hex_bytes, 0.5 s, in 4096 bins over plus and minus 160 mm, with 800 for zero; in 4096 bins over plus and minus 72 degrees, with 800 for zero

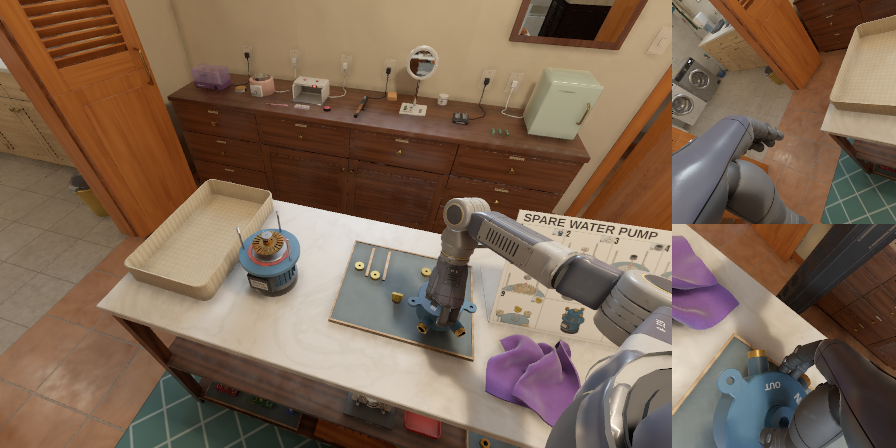R 264 646 388, 7 98 20, -28 21 -94, 61, tips 14 10 124, 24 85 126, 6 87 126, -10 42 56, -22 42 51. L -491 338 186, 0 100 0, 53 1 -85, 96, tips 15 12 123, 21 -106 124, 4 -106 125, -13 -107 122, -28 -104 102. Base. Head -12 45. Camera 744, 1 70 71, 100 -1 0

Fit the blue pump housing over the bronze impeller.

8017F77F880080080085D8008008008008008008008008007F48167F6800800800800800800800800800000800800800800800800800800800800800800800800800800800800800800
